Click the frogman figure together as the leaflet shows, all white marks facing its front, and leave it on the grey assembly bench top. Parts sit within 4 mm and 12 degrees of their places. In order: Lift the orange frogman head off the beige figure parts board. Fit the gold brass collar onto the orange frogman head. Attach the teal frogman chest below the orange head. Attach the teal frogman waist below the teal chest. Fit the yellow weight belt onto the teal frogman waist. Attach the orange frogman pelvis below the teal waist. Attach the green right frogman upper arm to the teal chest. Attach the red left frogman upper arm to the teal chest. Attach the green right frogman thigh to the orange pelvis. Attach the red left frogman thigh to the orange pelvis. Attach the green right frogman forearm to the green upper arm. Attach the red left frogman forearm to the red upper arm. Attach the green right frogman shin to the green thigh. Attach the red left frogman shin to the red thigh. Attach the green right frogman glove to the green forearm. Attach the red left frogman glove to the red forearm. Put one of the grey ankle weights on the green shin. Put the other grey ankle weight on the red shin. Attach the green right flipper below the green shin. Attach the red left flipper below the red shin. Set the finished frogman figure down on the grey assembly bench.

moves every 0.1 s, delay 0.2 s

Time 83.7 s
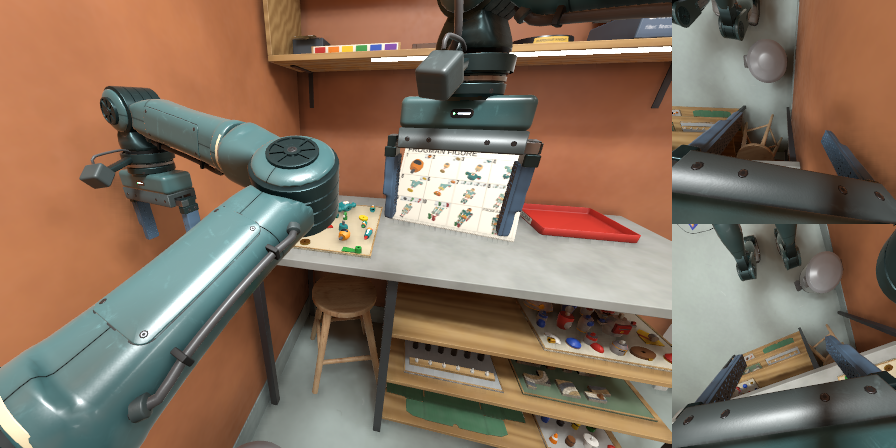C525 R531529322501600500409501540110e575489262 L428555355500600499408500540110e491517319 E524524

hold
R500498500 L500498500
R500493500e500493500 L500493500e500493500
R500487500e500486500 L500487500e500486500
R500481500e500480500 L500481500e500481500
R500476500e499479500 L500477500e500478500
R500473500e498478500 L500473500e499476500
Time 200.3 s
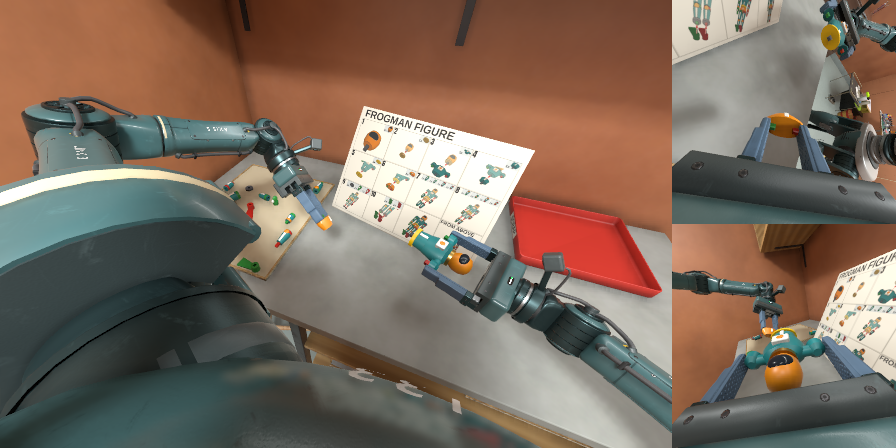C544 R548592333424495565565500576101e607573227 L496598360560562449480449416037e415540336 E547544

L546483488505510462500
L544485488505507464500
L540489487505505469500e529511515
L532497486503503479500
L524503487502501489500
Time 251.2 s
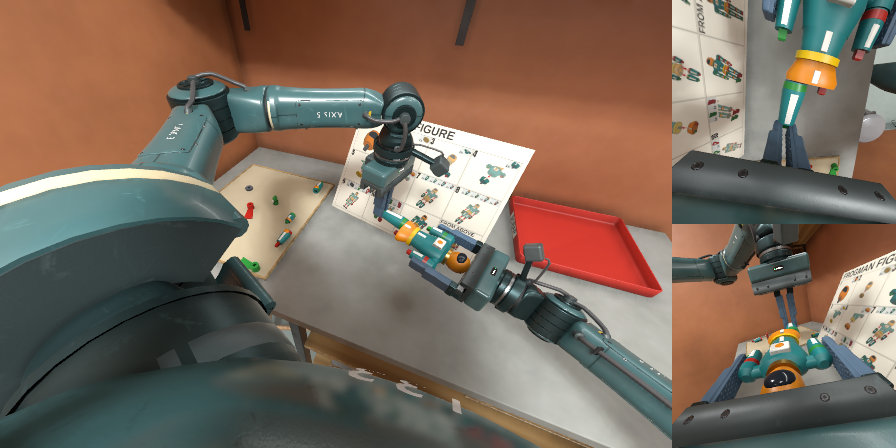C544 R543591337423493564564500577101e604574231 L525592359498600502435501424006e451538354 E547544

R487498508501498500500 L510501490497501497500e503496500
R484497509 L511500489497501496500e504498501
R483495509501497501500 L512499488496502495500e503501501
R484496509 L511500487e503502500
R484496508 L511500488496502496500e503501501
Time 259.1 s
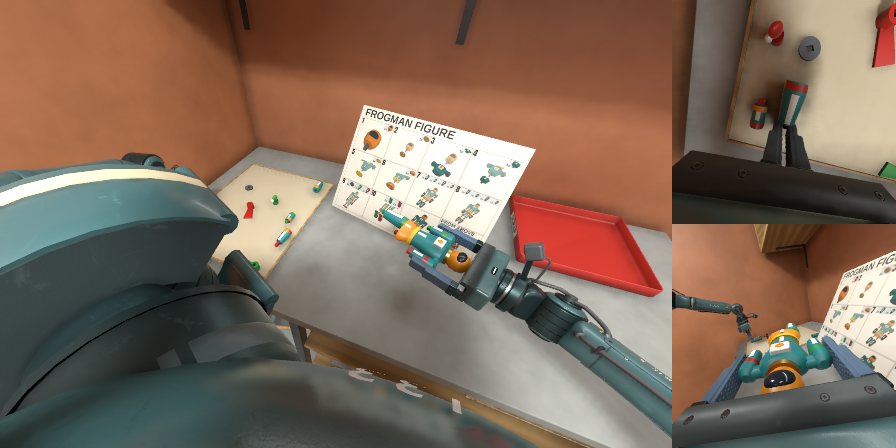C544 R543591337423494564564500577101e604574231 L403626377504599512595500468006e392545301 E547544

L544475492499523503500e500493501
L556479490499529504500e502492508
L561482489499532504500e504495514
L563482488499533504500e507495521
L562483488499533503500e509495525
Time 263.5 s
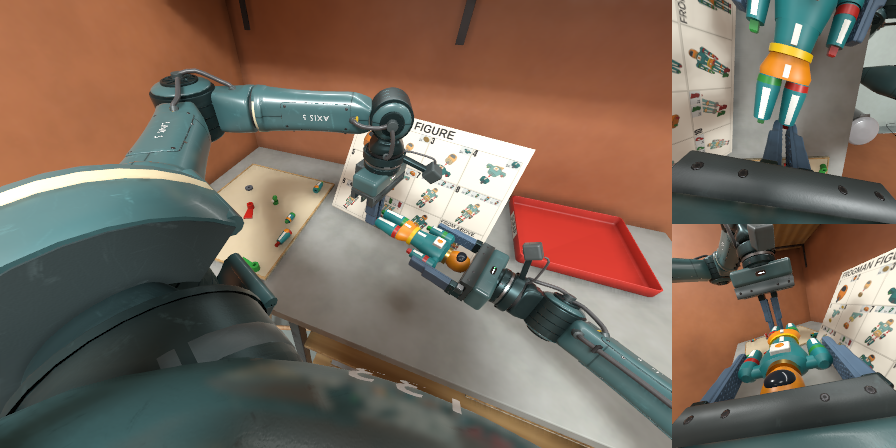C544 R543592338424494564565501576101e603574232 L520592353498600502438501422007e446537353 E547544

R485496509
R488496506 L508499490497501496500
R492496503501502500500 L505499493497501497500
R495497501501501500500 L502498496498501498500
R499498499 L500498499499501499500
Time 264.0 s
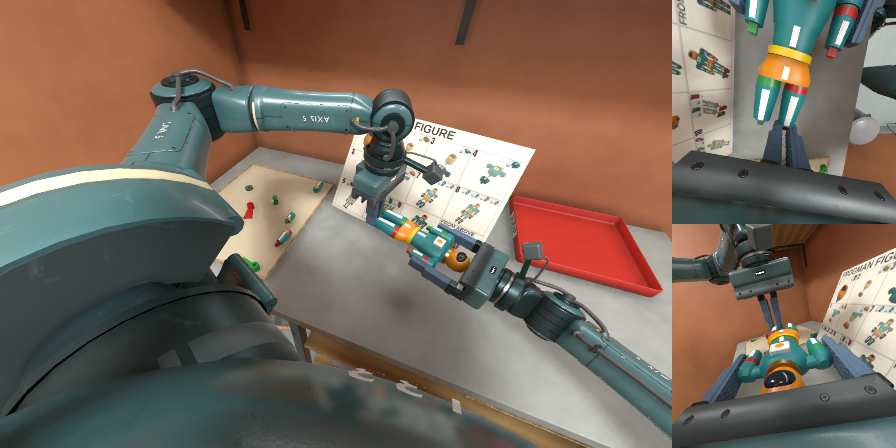C544 R543592338424494564564501577101e603574232 L521592352498600503437501422006e447537353 E547544

R500499498501500501500 L499499501
L498499502
L498500502500499500500
hold
hold
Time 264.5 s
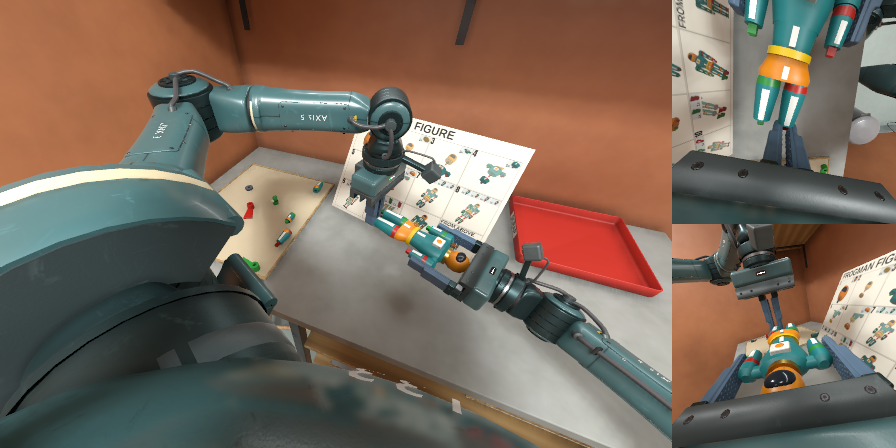C544 R542591338424494565565501576101e604575231 L520592352499600502436501423006e446537353 E547544

L499500502500499500513
hold
R501499499500500500500
hold
L500499500
R500500500 L498497501
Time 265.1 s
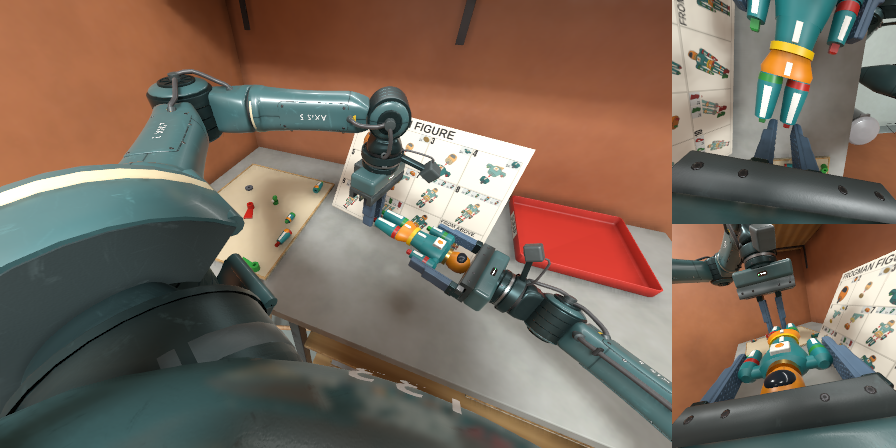C544 R543591337424493564564501576101e604575231 L520592353499600502437501423019e446537353 E547544

L496493503
L491488507501497500500
L484487512501493500500
L474496517501481499500
L465507522501469498500
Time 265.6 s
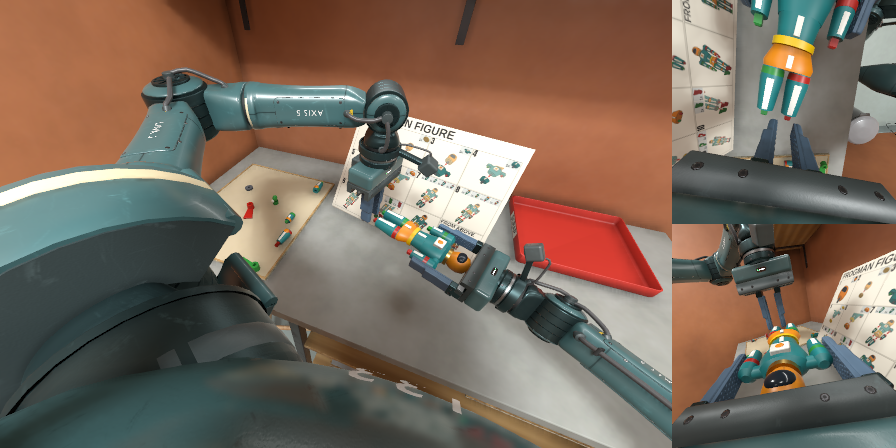C544 R543591337424494564564501576101e604575231 L518589354499600502438501421019e444536352 E547544

L458517526501460498500
L454522529501454498500
L452525530501451497500
L452525529501452497500
L452525529501452497500
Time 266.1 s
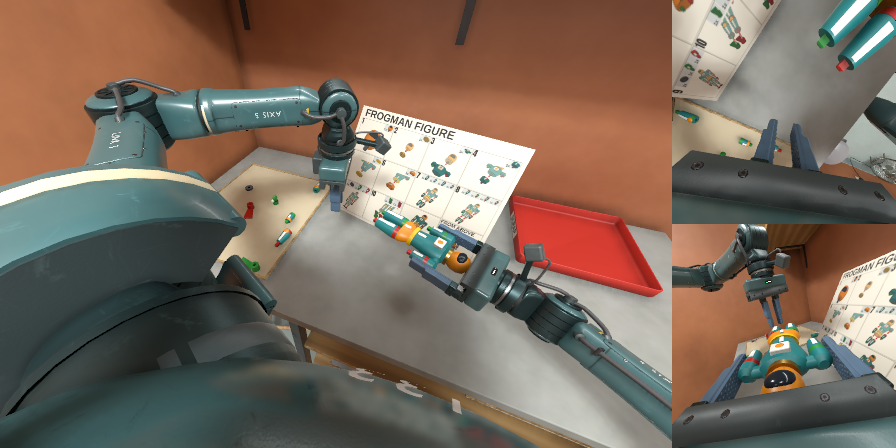C544 R543591337424494564564501576101e604575231 L502592365500600503483503401019e426538345 E547544

L453525529501452497500
L455526528500453497500
L460526525500458497500
L470527518501470498500
L482526511501482499500
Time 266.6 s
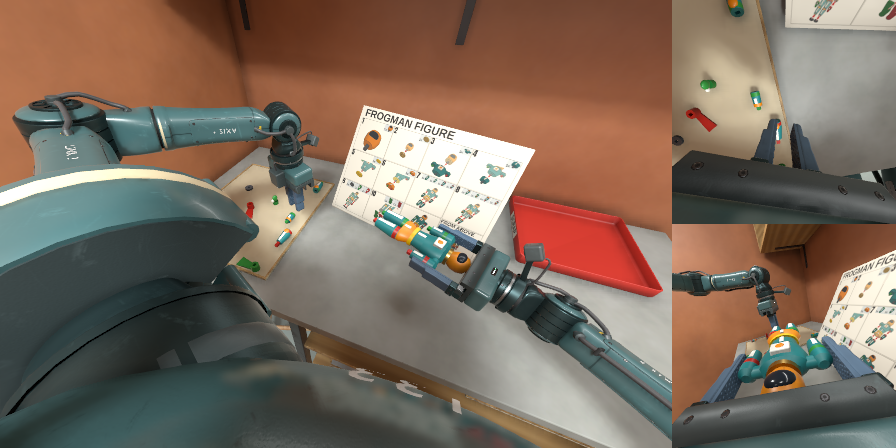C544 R543591337424494564564501576101e604575231 L476605380503600506567503425019e413539335 E547544

L492520505500491499500
L498512501
L500505500
hold
hold
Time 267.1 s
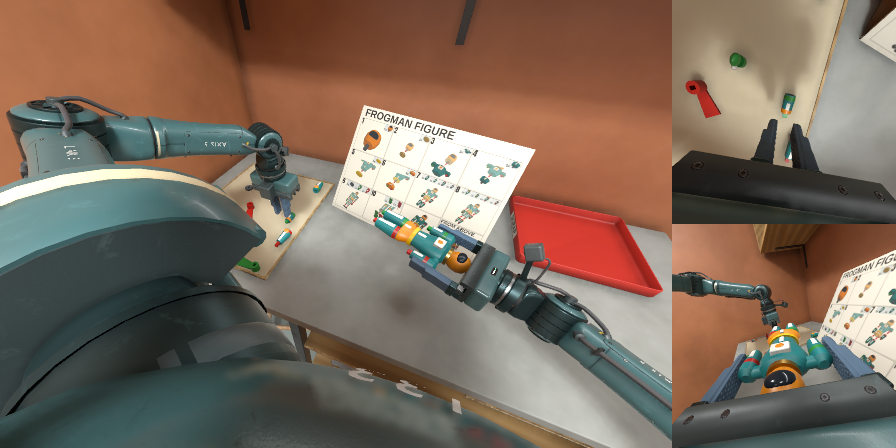C544 R543591337424494564564501576101e604575231 L464618387504600507591499458019e412539334 E547544

L500500499
hold
hold
L500500500
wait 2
L500503500501500500506
L500507500501501500500
L500512499
L501515500
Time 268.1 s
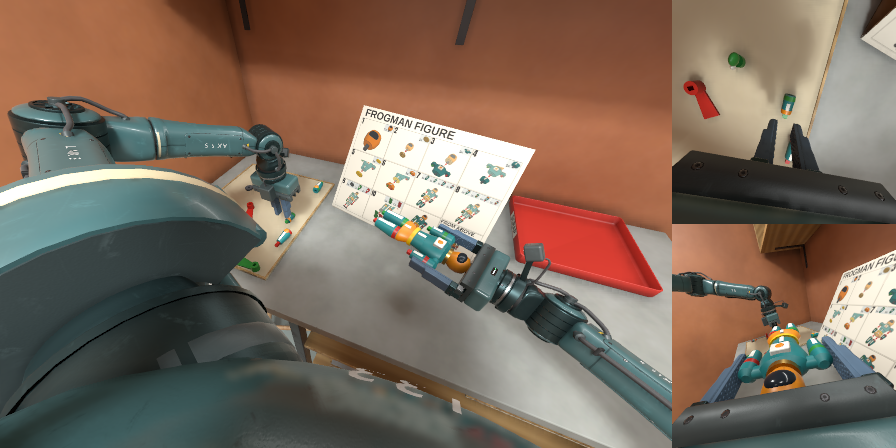C544 R543591337424494564564501576101e604575231 L465619387504600507591500458022e412539334 E547544

L501517500
L500516500
L500511500
L500507500
hold
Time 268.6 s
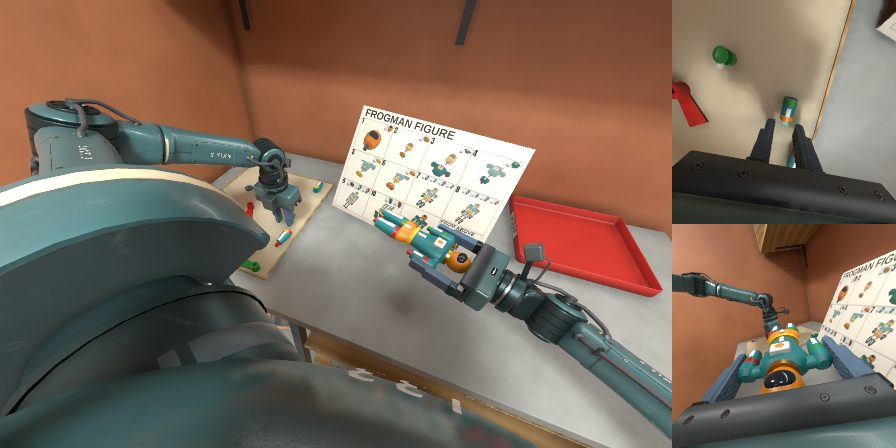C544 R543591337424494564564501576101e604575231 L465627387504600508590500457025e414540336 E547544

hold
L500500500
hold
L500500500500500500474
hold
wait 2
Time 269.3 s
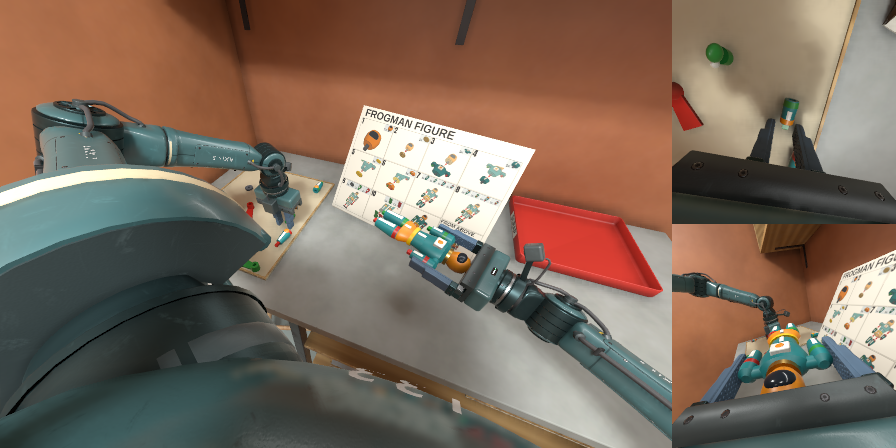C544 R543591337424494564564501576101e604575231 L465629387504600508590500457025e415540336 E547544

hold
hold
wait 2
L500495500
L500488500500501500500
L504477500500503500500
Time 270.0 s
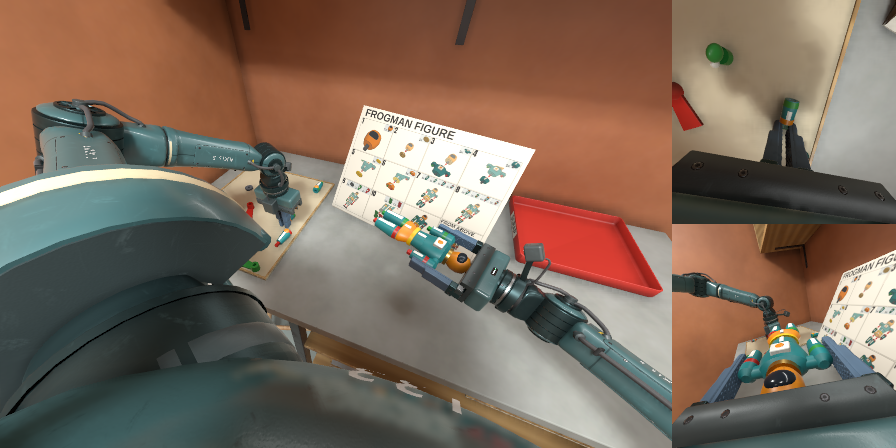C544 R543591337424494564564501576101e604575231 L465629387504600508590500457006e415540336 E547544

L511467500500507501500
L525462500500517502500
L539463500500526502500
L550464499500533503500
L555466497500537503500
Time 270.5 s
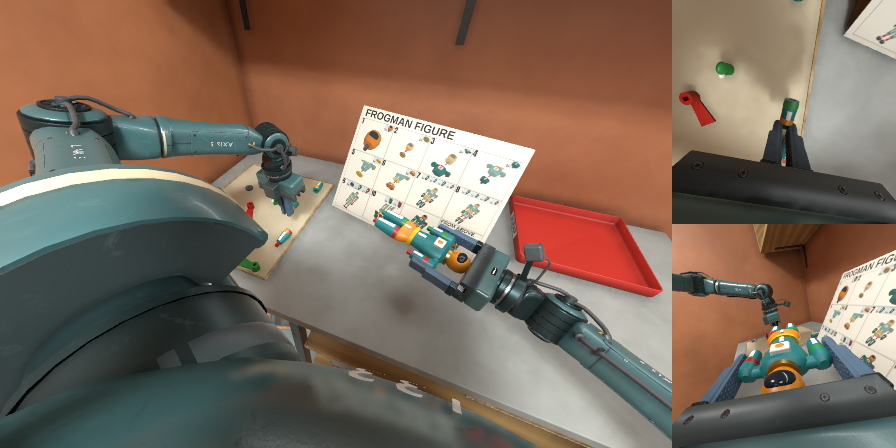C544 R543591337424494564564500576101e604575231 L470615387503600507584501446006e414539336 E547544

L555471491500540503500
L556475483499543503500
L555480475499544504500e538497520
L555483471499545503500
L555484469499546503500
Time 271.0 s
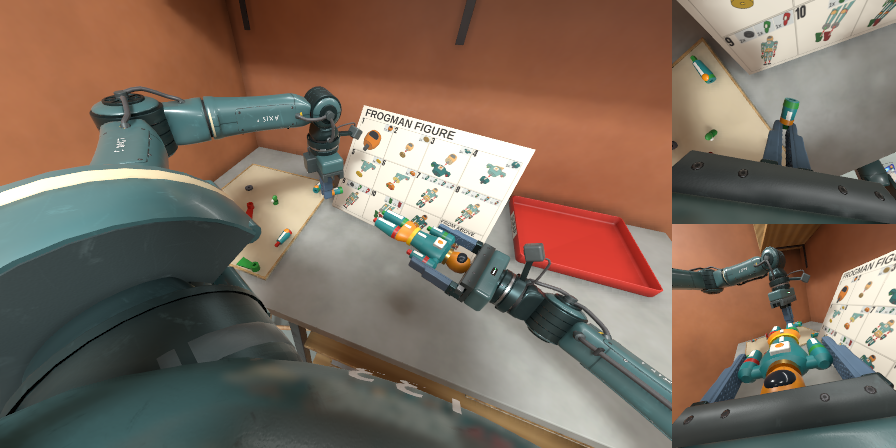C544 R543591337424494564564501576101e604575231 L495600385502600506537505407006e430541347 E547544

L555485467498547503500
L551487469498542502500
L545492471498535501500
L534499474499523501500
L524505479500512500500e523498502
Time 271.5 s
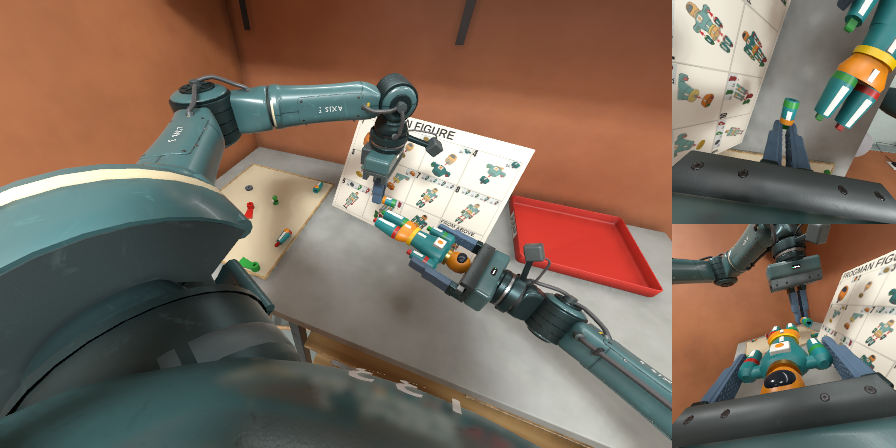C544 R543591337424494564564501576101e604575231 L527591367499600503449502414006e454539355 E547544

L513507486500505500500
L506505492
L502503497
hold
L500500500
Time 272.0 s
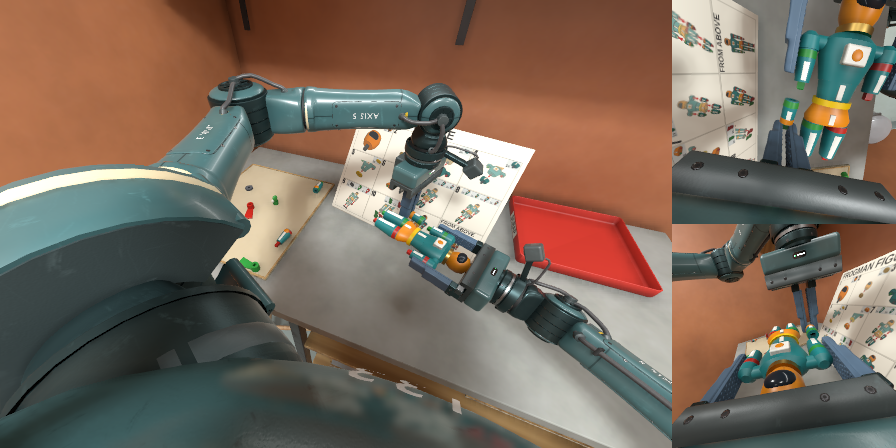C544 R543591337424494564564501576101e604575231 L539592358498600502430501428006e465539356 E547544

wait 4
L500500497
L501500495
L501500495500499500500
L501500495
L501500496
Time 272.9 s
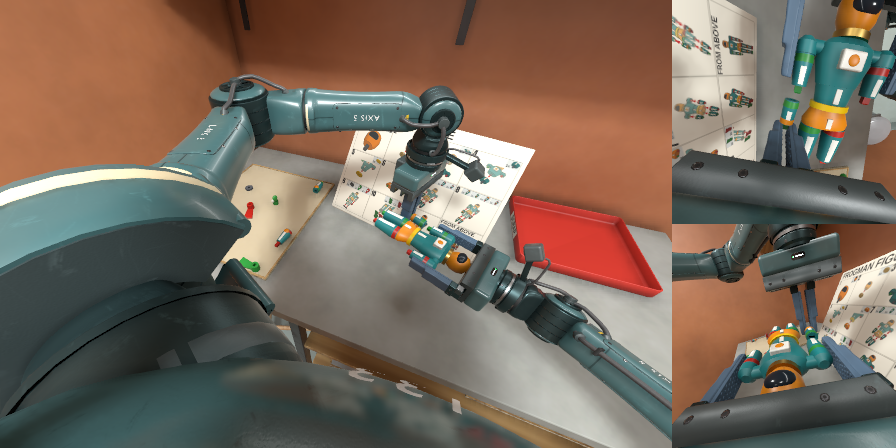C544 R543591337424494564564501576101e604575231 L539592356499600502430501428006e465539356 E547544

L502500497
L502501497
L503501497
L503500497
L503500497500499500500
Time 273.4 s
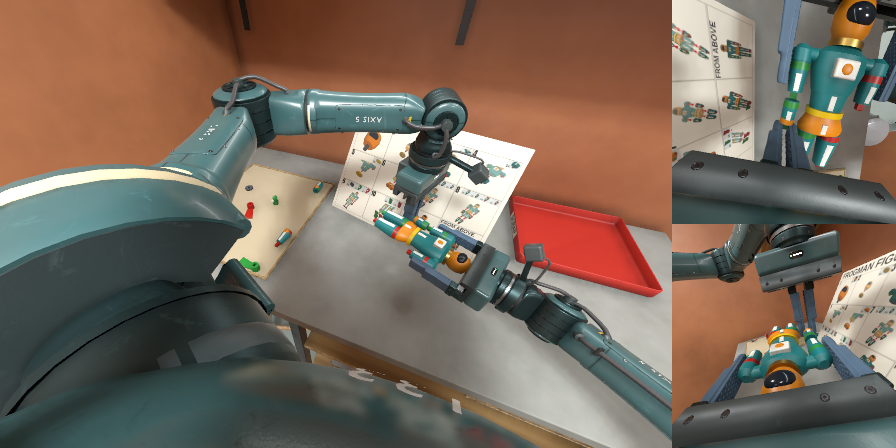C544 R543591337424494564564501576101e604575231 L540592355498600502431501428006e466539356 E547544

hold
hold
hold
L500500500500500500510
L501500501500500500505
L501500501
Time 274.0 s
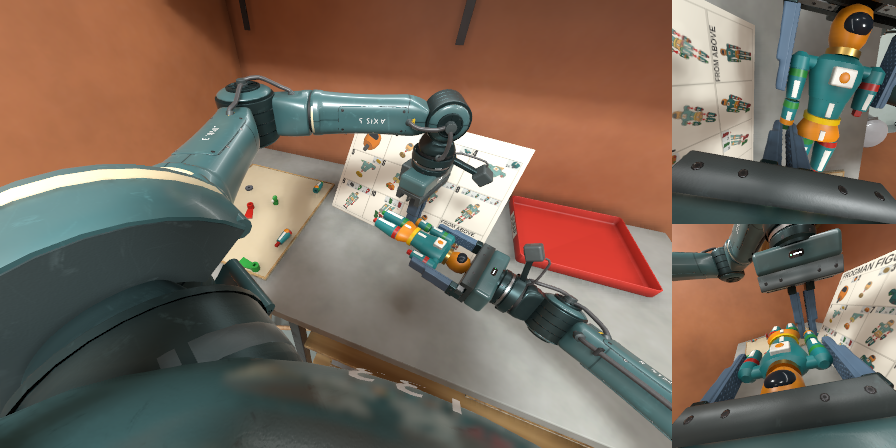C544 R543591337424494564565501576101e604575231 L541593353498600502432501427006e467539356 E547544

L501500501
hold
hold
hold
L501494500
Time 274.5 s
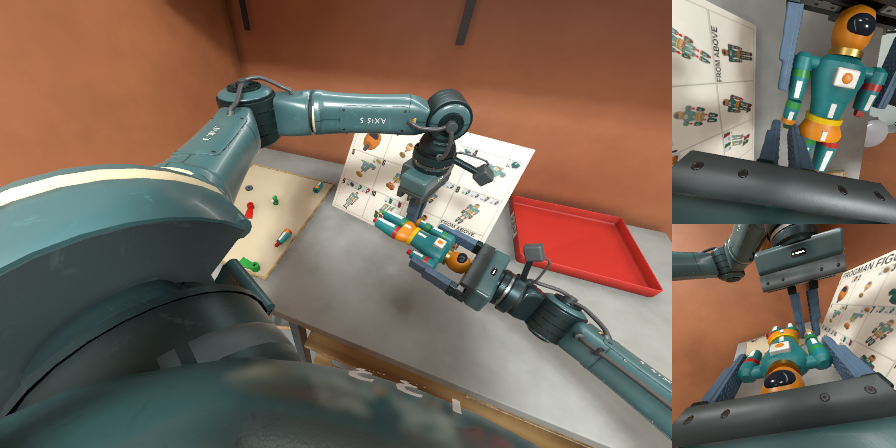C544 R543591337424494564565501576101e604575231 L542593354498600502432500427011e468539356 E547544

L501490501
L499490504502497501500
L496494507503495502500
L497499507
L498504506
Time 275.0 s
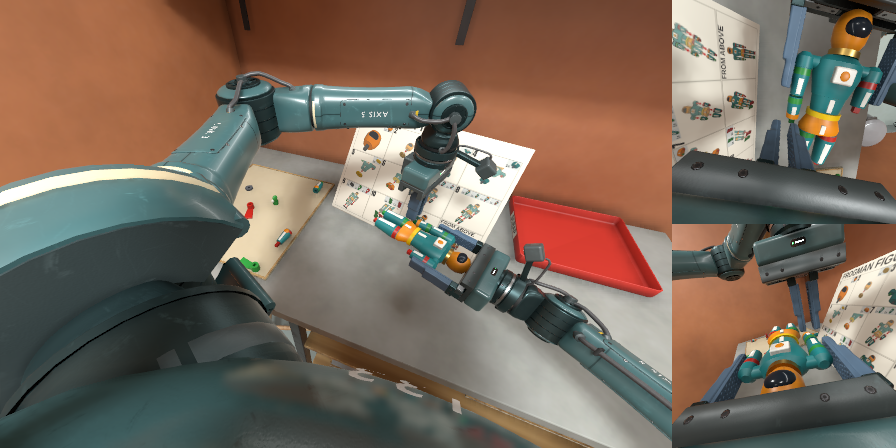C544 R543591337424493564565501576101e604575231 L541589355497600504434501425011e468538356 E547544

L499508503500499500500
L500510501
L501506499500500500500
L503501498
R497499502500499500500 L505499495
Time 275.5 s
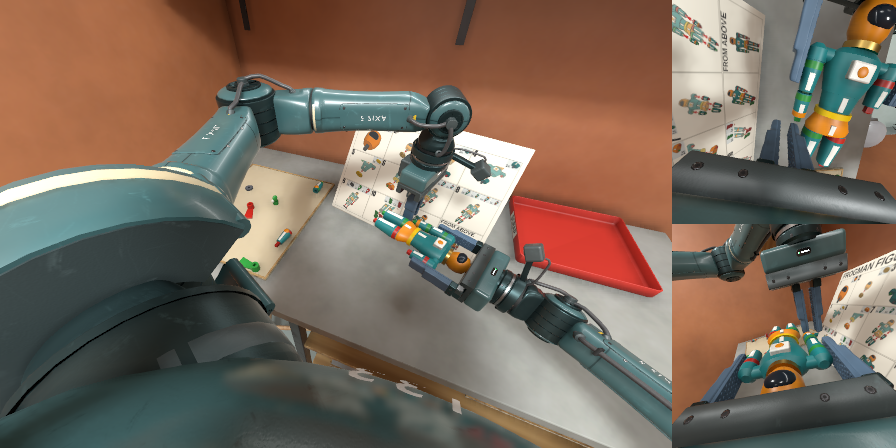C544 R543591337424494564564501576101e604575231 L541592357496600504436501423011e468539356 E547544

R495499504500497500500 L507499494499499499500
R492498505501496500500 L508499493498499498500
R487496506501495501500 L509500491498499497500
R484496506501495501500 L510500489
R483495507501494501500 L511500488497501496500
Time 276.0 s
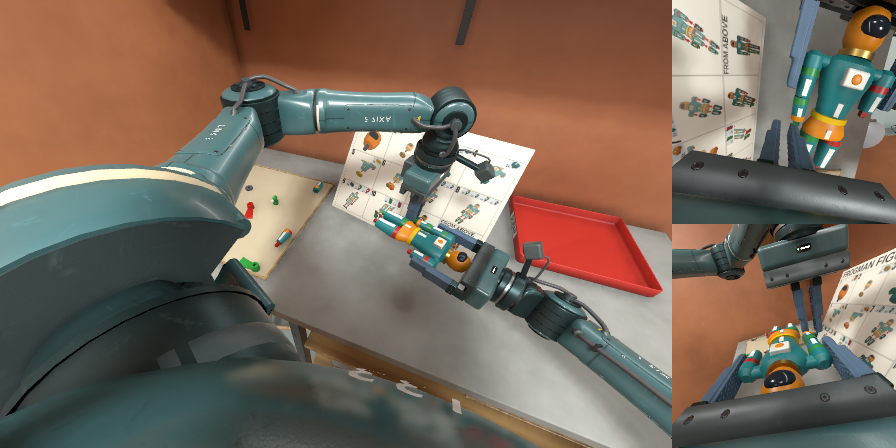C544 R543592338423494564564500577101e603574232 L542592356496600504437501423011e469539356 E547544

hold
R483495505 L510499488
R486495503501497501500 L508499490497501497500
R491495500501498501500 L505499492498501498500
R495496499500500501500 L502499495498501498500
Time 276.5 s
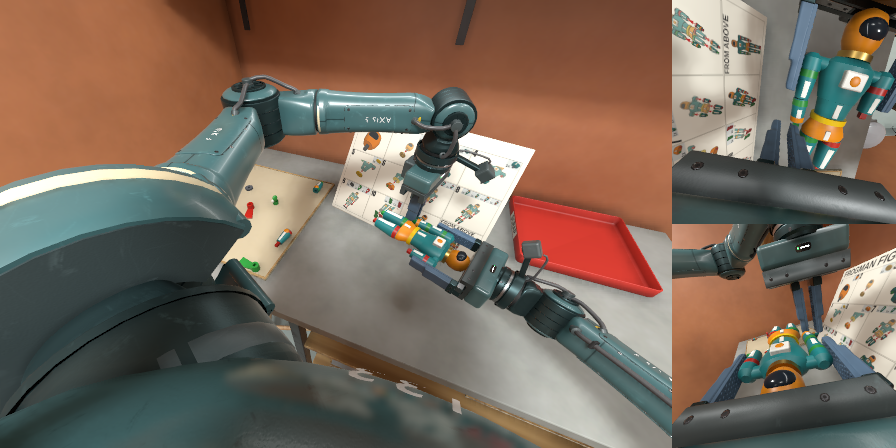C544 R543592339423494563563500578101e603574233 L542592356496600505437501423011e470539356 E547544

R499497499500501500500 L499499498499501499500
R500498499 L497500501
L496500503
L497500503
R500500500500501501500
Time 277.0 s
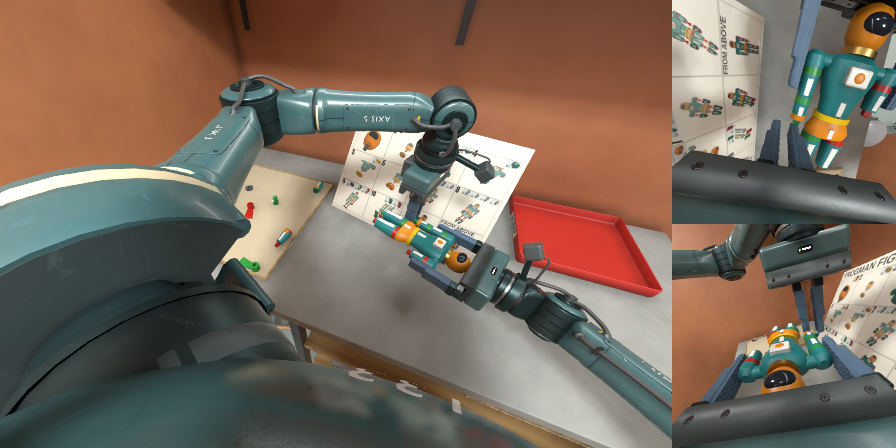C544 R542591337423494564564500577101e604575231 L542592356496600505435501424011e469539356 E547544

hold
hold
hold
L500497501
L500492501
L499484502500498500500
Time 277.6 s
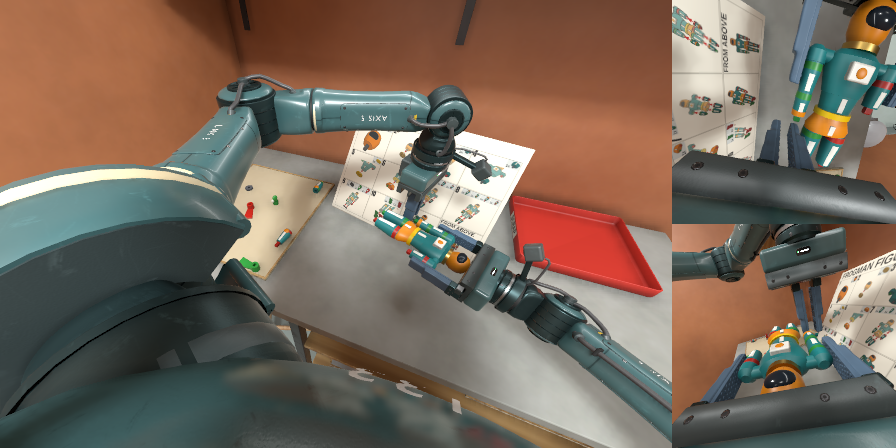C544 R543591337424493565565501576101e604575231 L541592357496600504436501424011e468539356 E547544

L497480504500495500500
R500499500 L491483505500485500500
L485489506500473500500
L479495507500463499500
L476499507500457499500
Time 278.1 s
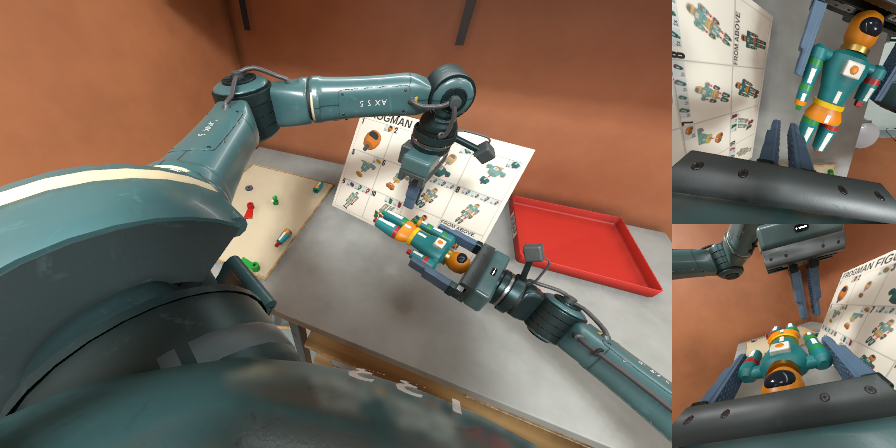C544 R543591337424493564565501576101e603575231 L539585359496600504444501417011e467537356 E547544

L474502507500454500500e476499498
L474502507500454500500e475497497
L475502507500454500500
L474502507500454501500
L471503507500454502500
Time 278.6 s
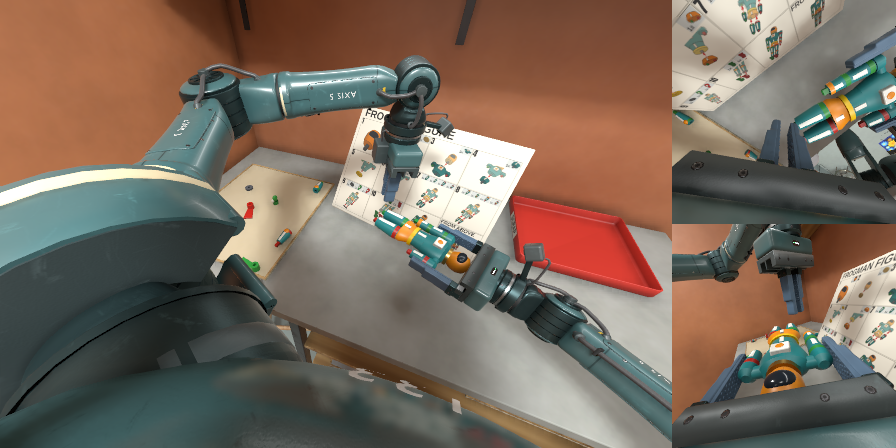C544 R543591337424493564565501576101e604575231 L527584362496600500517501402011e455536355 E547544

L466505508500453502500
L458508509500453502500
L451510510500454502500
L447511510500454503500
L447512510500454504500
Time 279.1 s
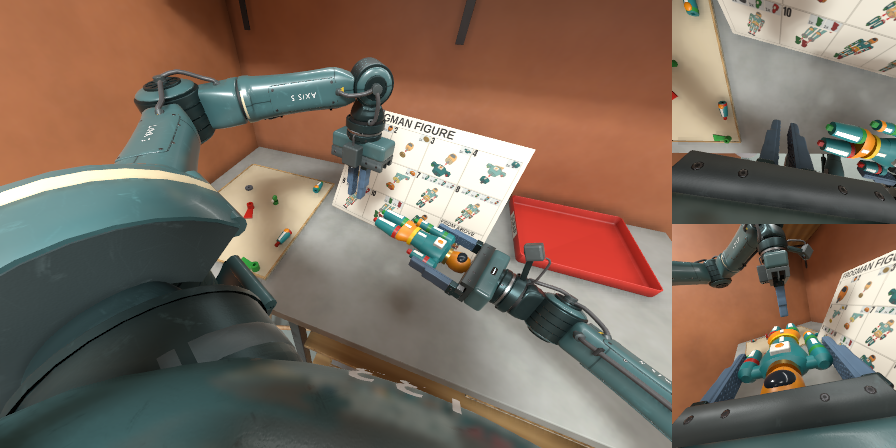C544 R543591337424493564565501576101e604575231 L509586366495600496585502448011e440537351 E547544

L447512510500454504500
L446512511501454504500
L447512511501455505500
L446512511500454506500
L447512510500455506500
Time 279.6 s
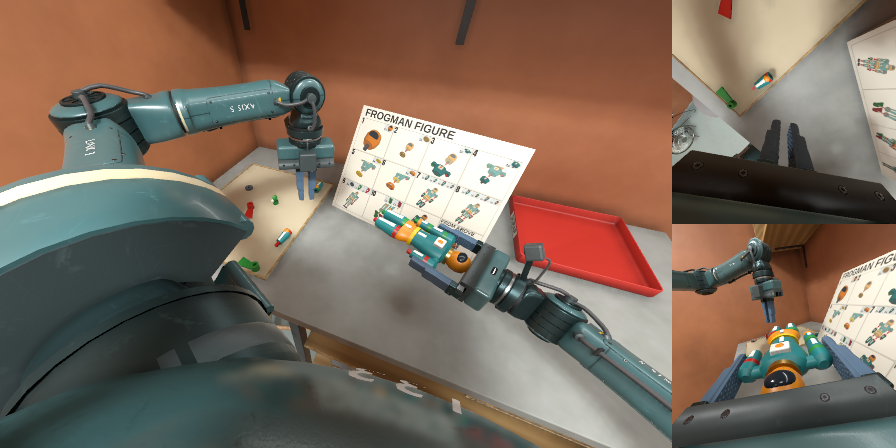C544 R543591337424493564565501576101e604575231 L481592372495600492595507530011e419539339 E547544

L446512510501454506500e478500479
L446512510501454506500e481500480
L447511511501455506500e485499483
L447511511501455507500e489498487
L447512511501455508500e491500489
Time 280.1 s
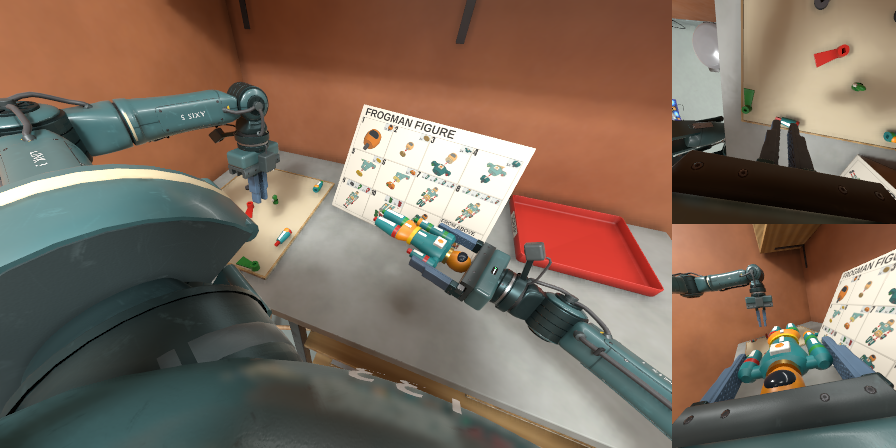C544 R543591337424493565565501576101e604575231 L452598377494599487539514591011e407538328 E547544

L447512510501455508500
L447512511501455508500
L447512511501456509500
L447512510501456509500
L450513510501458509500e503503506
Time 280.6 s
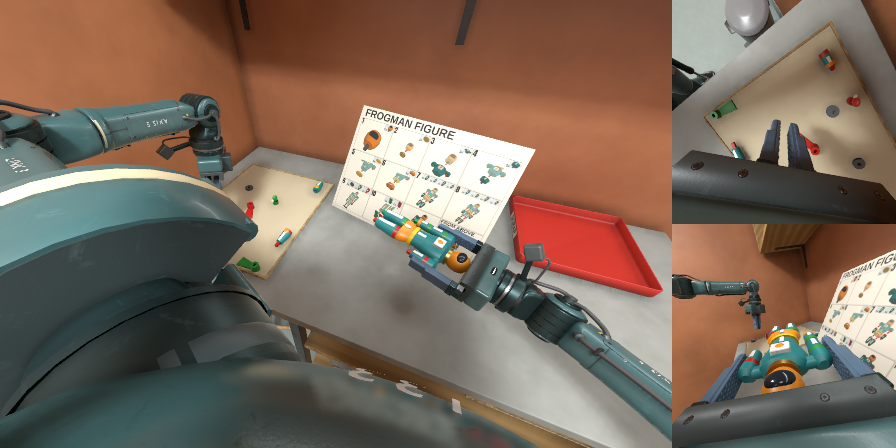C544 R543591337424493565565501576101e604575231 L426604382494598484464513592011e403537322 E547544

L456514509501462508500
L468518507501473506500
L481521504501485504500
L492518502501493502500
L498511501
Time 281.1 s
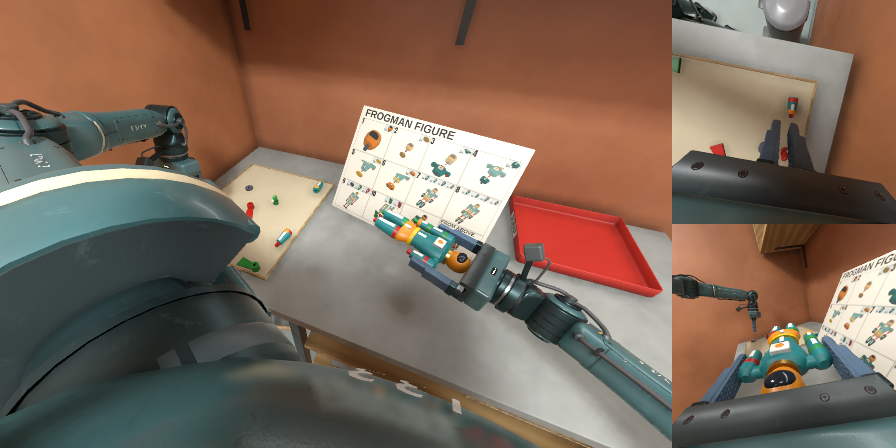C544 R543591337424493565565501576101e604575231 L399613387493598479408502539011e406538327 E547544

L500505500
hold
hold
hold
hold
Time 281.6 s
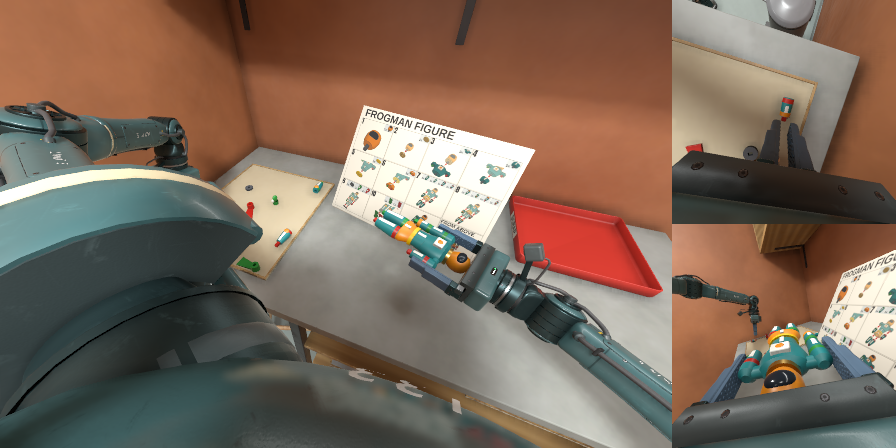C544 R543591337424493565565501576101e604575231 L397619388493598480406500533011e408539329 E547544

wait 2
L500503500500500500514
L500506501
L500511501
L500516501500501500500
L499517500
L500515500
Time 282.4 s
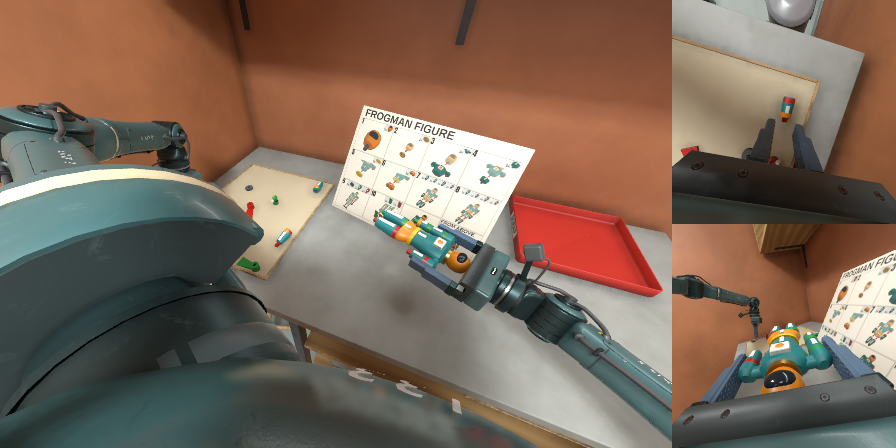C544 R543591337424493565565501576101e604575231 L397622388493598480406500533025e409539330 E547544

L499511500
L500507500
L500504500
L500501500
hold
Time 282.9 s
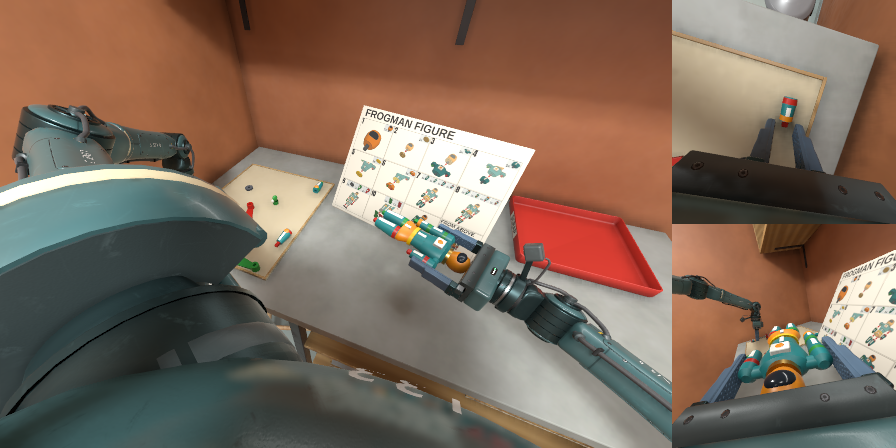C544 R543591337424493565565501576101e604575231 L397628388493598479406500534025e412541333 E547544

hold
L500500500500500500474
hold
hold
hold
hold
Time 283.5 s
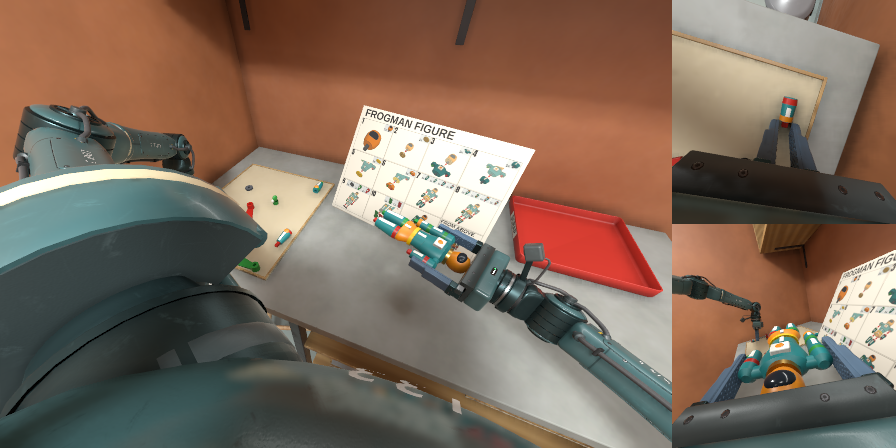C544 R543591337424493565565501576101e604575231 L397629388493598480406500534011e412541333 E547544

hold
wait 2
L500495500
L501489500
L502480499500503499500
L504473497499508498500
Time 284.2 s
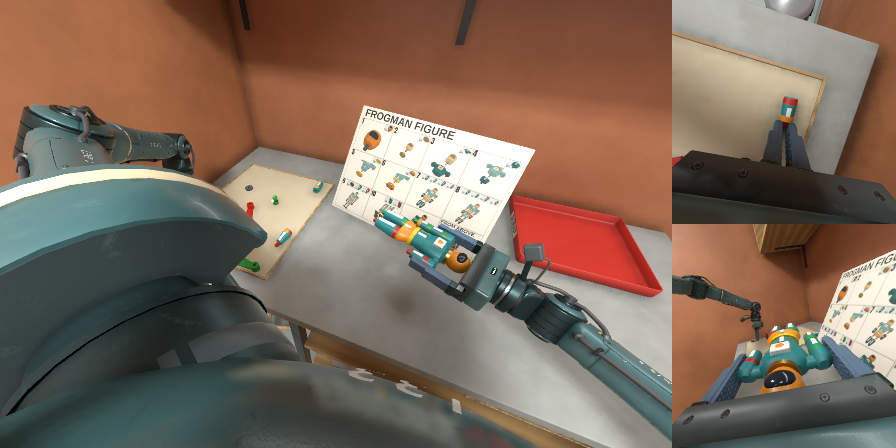C544 R543591337424493565565501576101e604575231 L397628388493598480406500534006e412540333 E547544

L511475495499519496500
L518482493499530493500e485498484
L522488491498538490500e488500485
L525491489498542489500e490500487
L526493489499544490500e492499488
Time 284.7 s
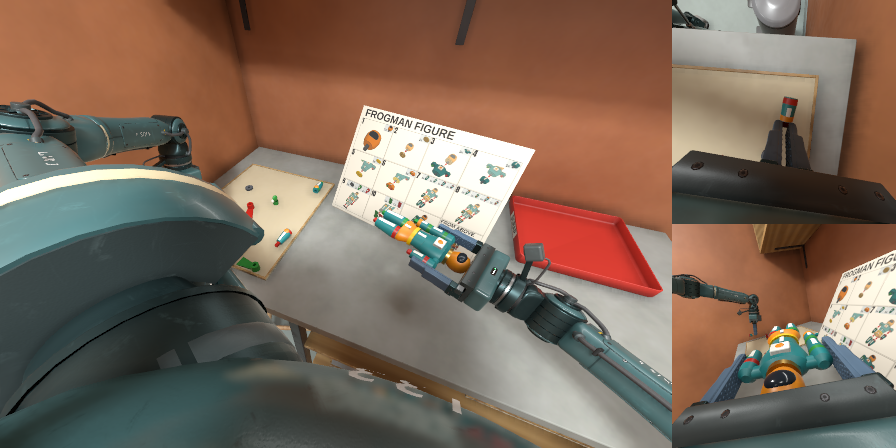C544 R543591337424493564565501576101e604575231 L400617387493598481415504552006e405538326 E547544

L526494489499544490500e493500490
L526494489499545490500e494500491
L525493489499545490500e495500492
L525493489500544490500e496500493
L526493490500544490500e496500494
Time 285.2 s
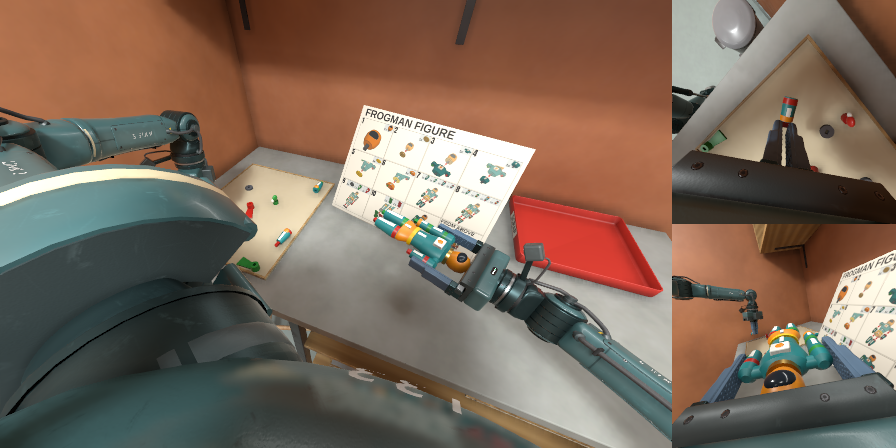C544 R543591337424493564565501576101e604575231 L415612381496598483487516598006e401538320 E547544

L526493489500544491500e497500495
L528493488500544491500e498501496
L533492487501545491500
L538491485501545491500
L542490483501545492500
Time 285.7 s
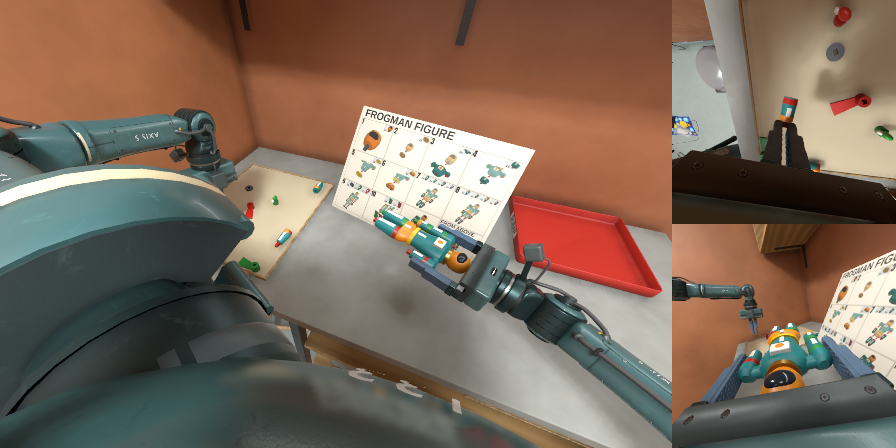C544 R543591337424493564565501576101e604575231 L429609375499599485565512575006e399538317 E547544

L545490482502545492500e503502506
L547489482502545492500e505504508
L547489482502545492500e507503512
L546489482502545492500e510501515
L546489482502545493500e512501517
